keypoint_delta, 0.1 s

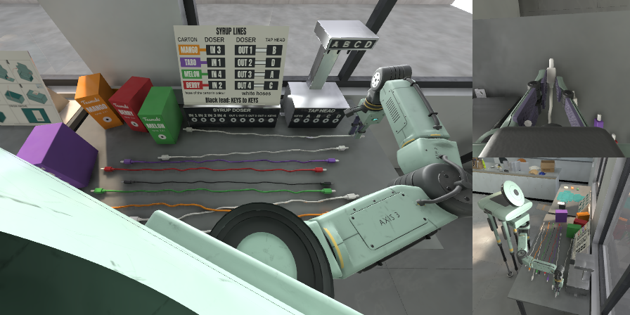R 514 507 454, 22 98 -1, -6 1 -100, 15. Base. Head 24 57. Camera 557, 0 84 55, 100 0 0

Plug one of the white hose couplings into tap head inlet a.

R508453480498500496502500508 B500500500 E501499
